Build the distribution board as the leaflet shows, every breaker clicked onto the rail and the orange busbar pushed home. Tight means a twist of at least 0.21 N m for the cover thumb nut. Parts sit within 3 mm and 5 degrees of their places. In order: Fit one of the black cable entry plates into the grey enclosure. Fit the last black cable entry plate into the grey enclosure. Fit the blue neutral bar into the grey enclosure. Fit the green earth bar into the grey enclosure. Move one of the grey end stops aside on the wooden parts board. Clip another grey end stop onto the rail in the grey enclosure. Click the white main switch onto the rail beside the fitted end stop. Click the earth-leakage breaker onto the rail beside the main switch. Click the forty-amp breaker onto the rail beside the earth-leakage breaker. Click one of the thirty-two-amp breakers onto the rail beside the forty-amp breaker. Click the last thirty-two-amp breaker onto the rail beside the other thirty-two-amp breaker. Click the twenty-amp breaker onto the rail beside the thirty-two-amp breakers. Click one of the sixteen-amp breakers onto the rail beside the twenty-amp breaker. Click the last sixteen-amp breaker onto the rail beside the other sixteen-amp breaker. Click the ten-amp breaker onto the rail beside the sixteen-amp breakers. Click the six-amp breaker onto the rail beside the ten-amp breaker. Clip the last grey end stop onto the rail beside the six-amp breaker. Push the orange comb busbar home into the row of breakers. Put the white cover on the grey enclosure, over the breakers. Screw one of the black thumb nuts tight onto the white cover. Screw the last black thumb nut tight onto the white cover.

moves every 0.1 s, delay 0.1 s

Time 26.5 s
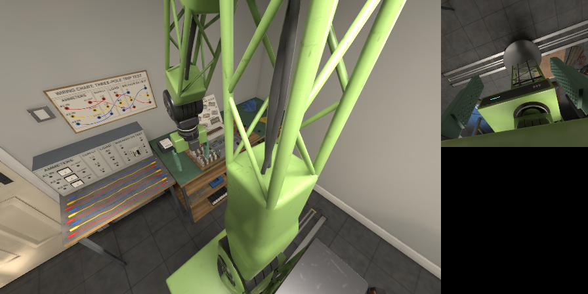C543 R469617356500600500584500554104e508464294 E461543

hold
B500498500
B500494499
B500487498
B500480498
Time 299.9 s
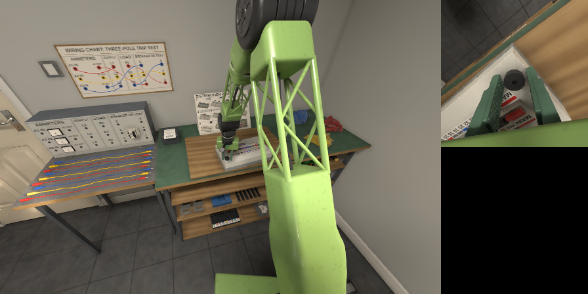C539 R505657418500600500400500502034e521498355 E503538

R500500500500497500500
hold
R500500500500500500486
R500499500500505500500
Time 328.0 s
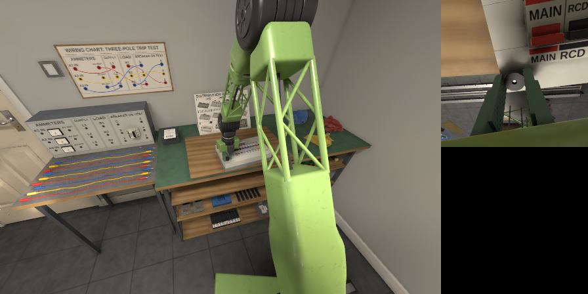C539 R505657418500600500594500535026e521498355 E503538

R500499500500541500500
R500499500500541500500
R500499500500541500500
R500499500500541500500
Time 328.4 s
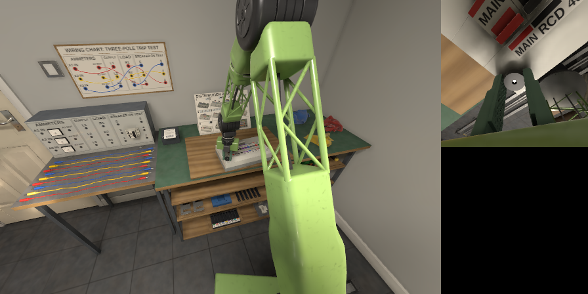C539 R505657418500600500596500473026e521498355 E503538

R500499500500541500500
R500499500500542500500
R500499500500542500500
R500499500500541500500
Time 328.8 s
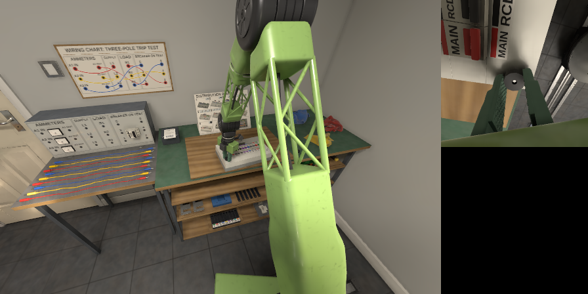C539 R505657418500600500556500417025e521498355 E503538

R500499500500541500500
R500499500500542500500
R500499500500533500500
R500499500500522500500
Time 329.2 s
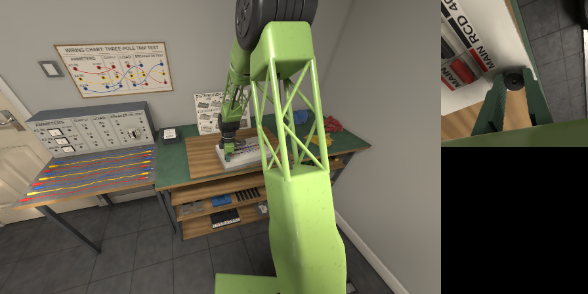C539 R505657418500600500508500400025e521498355 E503538

R500500500500495500500
hold
hold
hold
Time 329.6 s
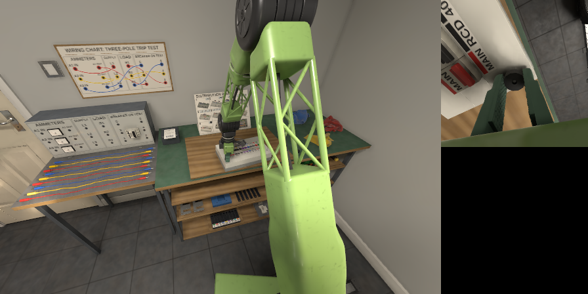C539 R505657418500600500507500400025e521498355 E503538

hold
R500500500500506500500
R500500500500514500500
R500500500500518500500
R500500500500516500500
